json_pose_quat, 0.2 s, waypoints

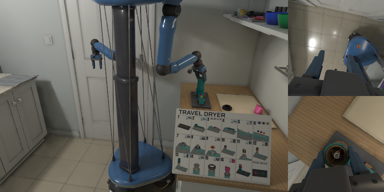R 433 -309 981, 43 -10 -90, -25 -97 -1, 58. L 80 564 990, 0 0 -100, 50 -87 0, 56. Base. Camera -1067 -945 1547, 70 58 -42, 64 -77 0
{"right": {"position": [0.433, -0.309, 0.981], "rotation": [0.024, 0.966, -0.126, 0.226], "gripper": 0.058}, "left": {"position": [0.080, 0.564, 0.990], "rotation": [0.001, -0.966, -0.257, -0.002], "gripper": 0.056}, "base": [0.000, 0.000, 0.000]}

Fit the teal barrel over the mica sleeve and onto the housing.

{"right": {"position": [0.432, -0.309, 0.980], "gripper": 0.073}}
